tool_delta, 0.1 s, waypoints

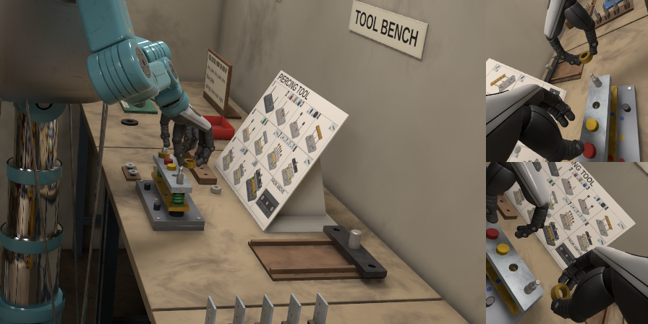R -56 526 1605, 0 100 0, 85 0 52, 23, tips 15 28 124, 24 66 125, 7 66 125. L -99 542 1755, -3 100 2, -88 -4 47, 33, tips 15 -23 124, 24 -70 125, 7 -70 126. Base. Camera 1520, 4 31 95, 99 -12 0

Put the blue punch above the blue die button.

R531500495500499500486t501512497i499494498m500494498 L453520486500500501501t500501500i500499500m500499500 B500500500
